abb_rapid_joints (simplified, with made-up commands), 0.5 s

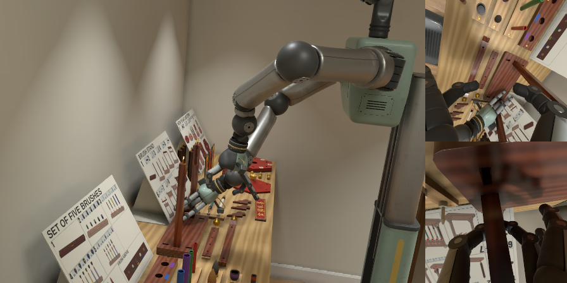R joints 58 1 -124 55 -1 -45 38, 659 28 65, 78 11 -62, -6 99 10, 1, tips 0 -10 144, 23 78 145, 0 9 146, -23 78 145. L joints 98 50 -124 115 -57 -16 -9, 486 265 241, 18 0 -98, 92 35 17, 53, tips 0 36 131, 23 -103 129, 0 -34 133, -23 -102 129. Torso joints 932. Base. Camera 344 1559 743, 14 -96 -25, -98 -17 9
T_ROB_R: MoveAbsJ [58.3,1.5,-124.4,55.1,-1.4,-45.2,38.0], v10, fine, tool0;
T_ROB_R: g_MoveTo 1.1;
T_ROB_R: Set_thumb [0.0,-10.2,143.6];
T_ROB_R: Set_index [23.0,77.7,144.9];
T_ROB_R: Set_middle [0.0,8.6,145.7];
T_ROB_R: Set_ring [-23.0,77.7,144.9];
T_ROB_L: MoveAbsJ [97.6,50.0,-123.8,114.8,-57.3,-16.1,-9.0], v10, fine, tool0;
T_ROB_L: g_MoveTo 52.6;
T_ROB_L: Set_thumb [0.0,36.0,131.5];
T_ROB_L: Set_index [23.0,-102.7,129.2];
T_ROB_L: Set_middle [0.0,-34.4,133.0];
T_ROB_L: Set_ring [-23.0,-102.3,129.2];
Set_torso [931.9];
Set_base [0.0,0.0,0.0];

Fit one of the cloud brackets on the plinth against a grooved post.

T_ROB_R: MoveAbsJ [58.1,1.3,-124.2,53.2,-1.3,-43.4,37.9], v20, fine, tool0;
T_ROB_R: g_MoveTo 0.0;
T_ROB_R: Set_thumb [0.0,11.6,131.9];
T_ROB_R: Set_index [23.0,77.4,145.0];
T_ROB_R: Set_middle [0.0,-29.1,118.8];
T_ROB_R: Set_ring [-23.0,77.4,145.0];
T_ROB_L: g_MoveTo 52.7;
T_ROB_L: Set_thumb [0.0,36.0,131.4];
T_ROB_L: Set_index [23.0,-102.6,129.3];
T_ROB_L: Set_middle [0.0,-34.3,132.8];
T_ROB_L: Set_ring [-23.0,-102.3,129.1];
Set_base [0.0,0.1,0.0];
